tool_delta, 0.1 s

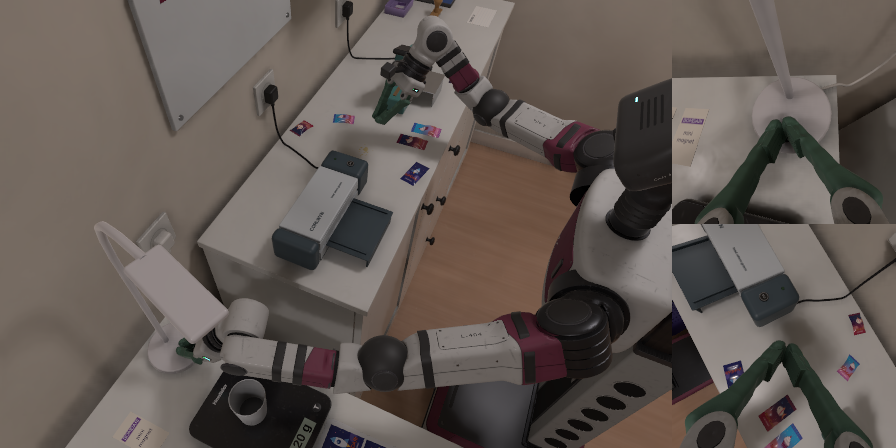R 106 727 894, -50 84 -22, -39 1 92, 0. L -293 894 395, -68 72 9, 14 0 99, 0. Camera 876, 0 78 62, 100 0 0

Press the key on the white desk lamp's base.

R500500500 L496499504500500500500
